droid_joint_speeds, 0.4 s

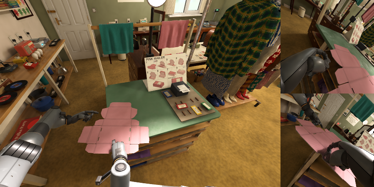R joints 5 15 -77 102 -39 -74 79, 353 100 795, 21 5 -98, 97 14 21, 0, tips 35 77 95, 30 112 119, 6 40 65, -13 38 60. L joints 38 39 -26 30 121 -73 -18, 590 292 799, -27 -88 -39, -95 18 25, 0, tips 35 -77 94, 30 -110 121, 6 -40 65, -13 -38 60. Torso joints 694. Base. Head -6 43. Camera 130 -9 1454, 73 -7 -68, -10 -100 0

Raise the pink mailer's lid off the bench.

[0.00, 0.01, 0.00, 0.00, 0.00, 0.01, 0.01, 1.00, 0.000, 0.000, 0.000, 0.000, -0.004, 0.000, 0.000, 0.000, 0.000, 0.000, 0.000, 0.000, -0.24, 0.19, -0.26, 0.73, -0.04, 0.33, 0.74, 1.00, 0.000, 0.000, 0.000, 0.000, 0.000, 0.000, 0.000, 0.000, 0.000, 0.000, 0.000, 0.000, 0.000, 0.000, 0.000, 0.000, 0.00, 0.00]
